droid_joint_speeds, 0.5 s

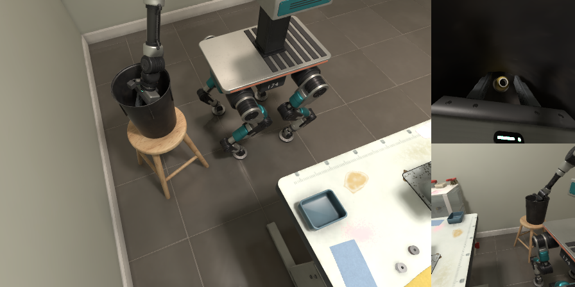R joints 13 96 28 71 43 -16 98, 648 93 536, 46 13 -88, 27 -96 0, 64. Torso joints 207. Camera 539 835 1435, -15 -47 -87, -93 36 -3

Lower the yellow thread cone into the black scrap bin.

[0.05, -0.41, 0.00, 0.42, 0.13, -0.05, 0.02, 0.50, 0.000]
